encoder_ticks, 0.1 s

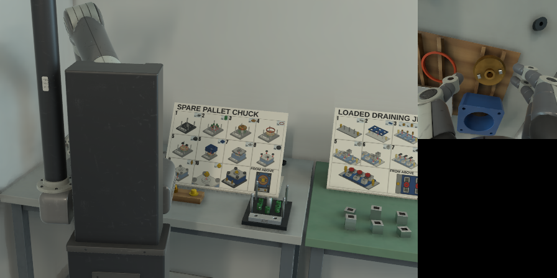R joints -35 50 -18 86 5 55 -93, 632 243 832, -1 1 -100, 3 100 1, 104, tips 0 -65 176, 30 62 178, 0 62 178, -30 125 156. Torso joints 741. Base. Camera -1226 -231 1575, 94 2 -34, 4 -100 3
1648,2612,1842,3032,2104,2676,984,104,0,-65,176,30,62,178,0,62,178,-30,125,156,741,0,0,2048

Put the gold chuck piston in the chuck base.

1659,2622,1858,3013,2097,2673,951,104,0,-65,176,30,62,178,0,62,178,-30,125,157,742,0,0,2048
